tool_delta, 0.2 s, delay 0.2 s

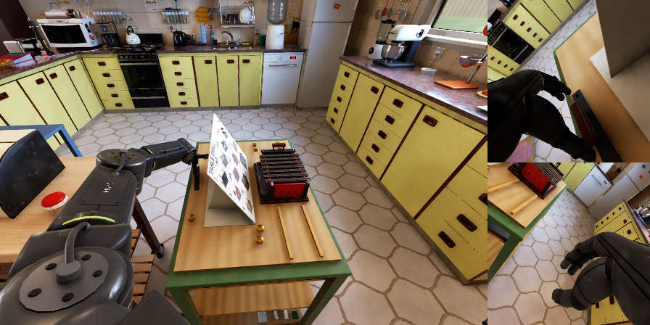R 433 442 67, 0 99 11, 2 -11 99, 28, tips 12 19 104, 20 59 105, 5 60 105, -9 34 55, -18 32 50. L -224 583 696, 0 100 3, 16 3 -99, 76, tips 12 5 105, 20 -83 105, 5 -83 106, -8 -34 55, -18 -33 50. Base. Head 36 38. Camera 656, 0 62 78, 100 0 0

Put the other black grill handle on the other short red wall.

R500500500t500500500i500500500m500500500r500500500l500500499 L499500522500500500499i500500500m500500500r500500499l500500500 B500500500 E499500
